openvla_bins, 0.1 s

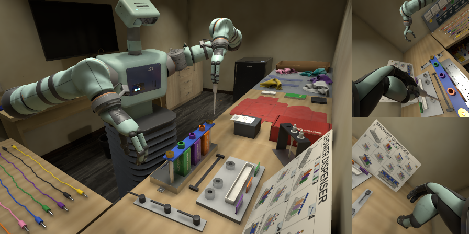R -98 87 471, 7 91 40, 71 24 -67, 42, tips 13 12 104, 20 67 105, 5 67 105. L 154 -145 786, 6 92 40, 22 -40 89, 5, tips 13 -30 104, 20 -49 105, 5 -48 105. Base. Camera 544, -6 -92 -40

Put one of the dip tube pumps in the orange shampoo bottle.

128 128 128 128 128 128 134 128 128 128 128 128 128 128 128 128 116 133 130 129 133 130 0 128 128 128 128 128 128 128 128 128 128 128 128
